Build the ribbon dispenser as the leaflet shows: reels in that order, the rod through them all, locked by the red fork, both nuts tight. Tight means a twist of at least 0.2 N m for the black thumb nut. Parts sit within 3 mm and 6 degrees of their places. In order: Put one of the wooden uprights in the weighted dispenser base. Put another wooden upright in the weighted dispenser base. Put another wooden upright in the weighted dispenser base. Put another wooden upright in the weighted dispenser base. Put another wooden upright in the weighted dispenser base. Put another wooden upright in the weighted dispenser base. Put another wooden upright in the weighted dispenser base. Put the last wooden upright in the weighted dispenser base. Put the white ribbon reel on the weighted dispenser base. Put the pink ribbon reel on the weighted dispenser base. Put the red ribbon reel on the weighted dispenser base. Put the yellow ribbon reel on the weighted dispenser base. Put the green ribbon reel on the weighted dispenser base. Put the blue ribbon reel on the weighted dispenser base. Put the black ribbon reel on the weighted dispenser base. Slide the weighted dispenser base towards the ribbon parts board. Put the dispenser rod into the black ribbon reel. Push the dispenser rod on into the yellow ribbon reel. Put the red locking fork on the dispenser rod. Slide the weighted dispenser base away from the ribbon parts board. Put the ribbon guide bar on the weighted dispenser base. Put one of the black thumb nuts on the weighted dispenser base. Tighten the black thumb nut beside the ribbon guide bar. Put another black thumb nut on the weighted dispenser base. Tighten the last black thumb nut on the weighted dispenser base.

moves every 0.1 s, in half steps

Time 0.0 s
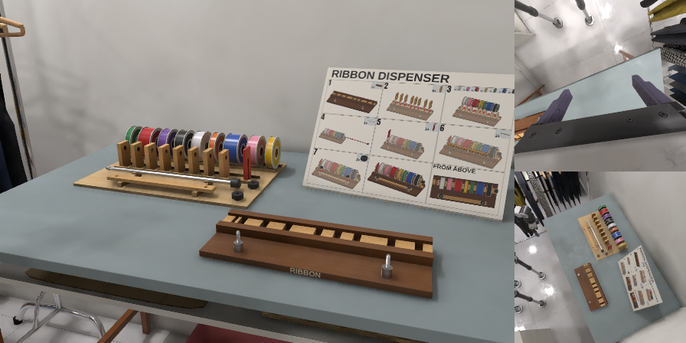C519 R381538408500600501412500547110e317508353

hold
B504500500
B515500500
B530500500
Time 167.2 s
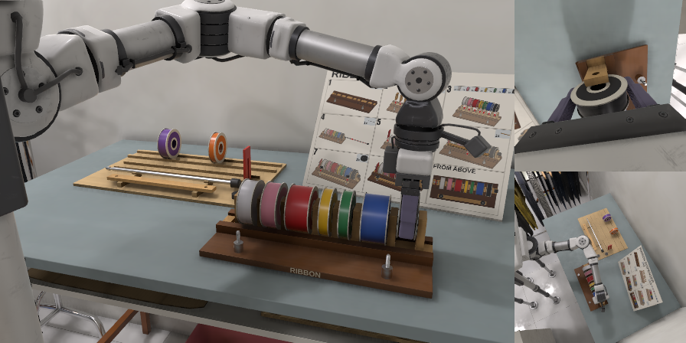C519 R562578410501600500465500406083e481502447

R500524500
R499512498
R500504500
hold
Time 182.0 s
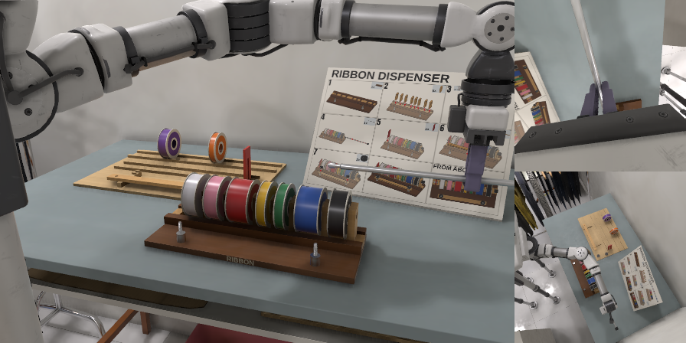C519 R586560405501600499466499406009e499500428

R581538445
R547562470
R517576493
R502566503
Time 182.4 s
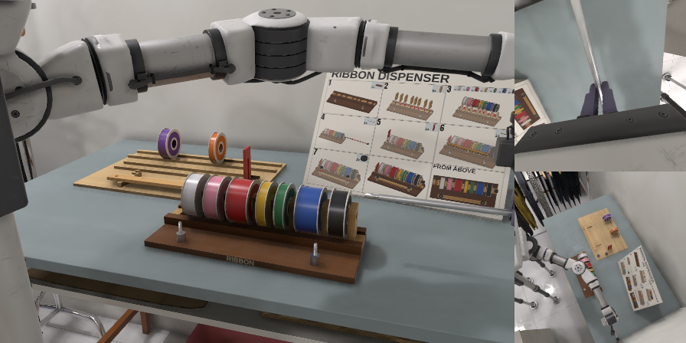C519 R597572397501600499466500406009e509509414

R499544503
R499524503
R499514503
R500506500
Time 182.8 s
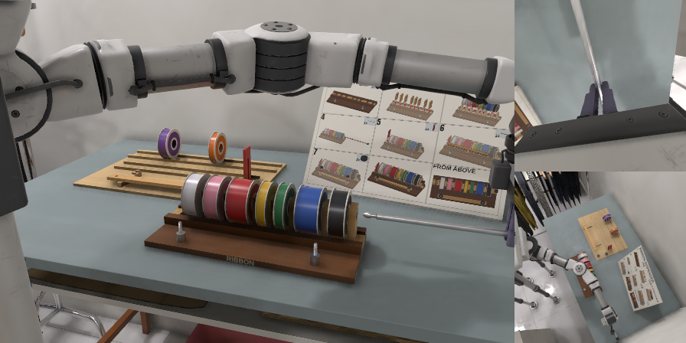C519 R597579397501600499466500406009e509513414

R500502500
hold
hold
R500500500
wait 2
R498500501
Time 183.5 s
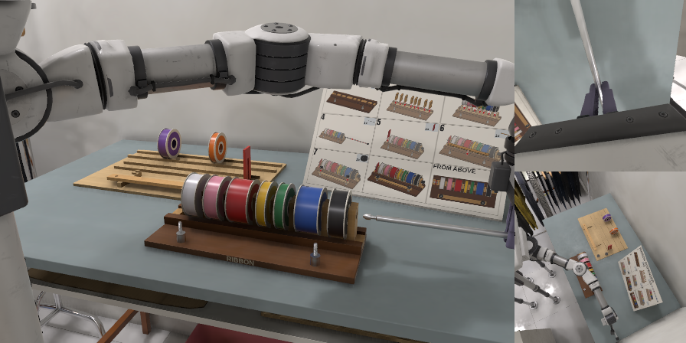C519 R597579397501600499466500406009e509513414

R492500502
R490498503502500499500
R490498506
R490500506
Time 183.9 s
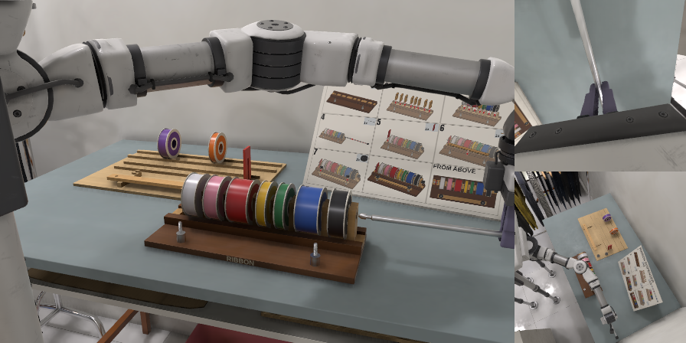C519 R595579398502600500466501406009e508512417

R490500503501500502500
R490500503
R490498503
R489500504
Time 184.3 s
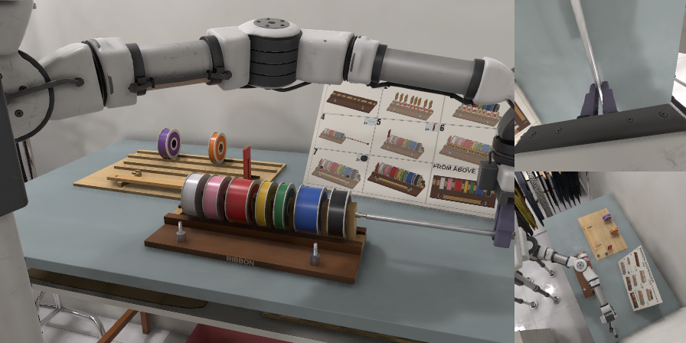C519 R593579399501600501466501406009e506511419

R490500503
R490500503
R490498503
R492498502
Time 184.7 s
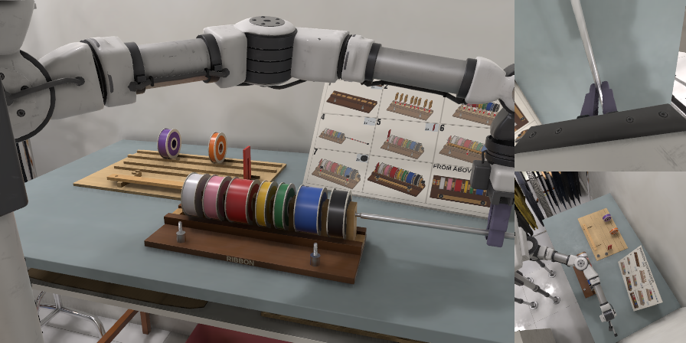C519 R591579399501600501466501406009e505511422

hold
hold
R500500500
hold
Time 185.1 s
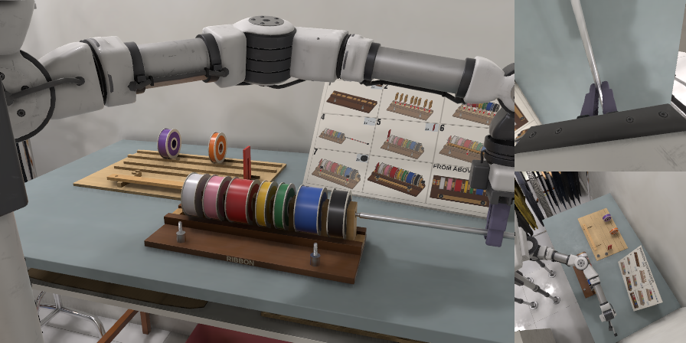C519 R591579399501600501466501406009e504510422

R492500502
R477500509
R464498514
R458498515
